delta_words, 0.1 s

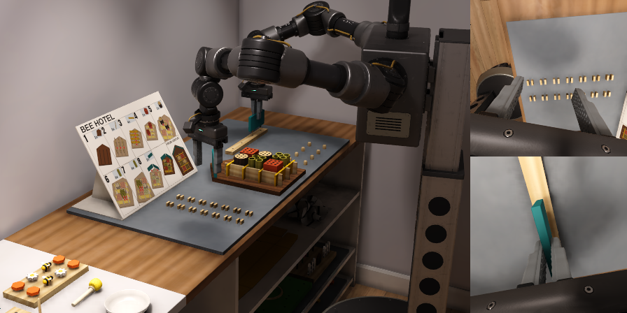R 85 834 2556, 0 100 1, -88 0 48, 9. L -72 722 1780, 0 100 0, -70 0 71, 68. Base. Camera 1681, 0 36 93, 100 0 0

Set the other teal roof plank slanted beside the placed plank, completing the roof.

R left 12 up 25 near 38 cw 4 close 9 L right 0 tipaway 0 B500500500
